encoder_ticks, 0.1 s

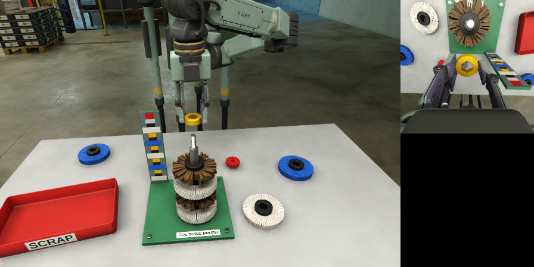R joints 2 111 76 82 71 105 121, 599 -388 276, 1 -1 -100, -50 -87 0, 40. Torso joints 616. Base. Camera 1049 -675 563, -69 47 -54, 58 82 -3
2066,3313,2914,2982,2854,3247,3427,40,616,0,0,2048

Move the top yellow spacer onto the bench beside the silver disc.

2004,3287,2902,3125,2839,3213,3350,1,616,0,0,2048
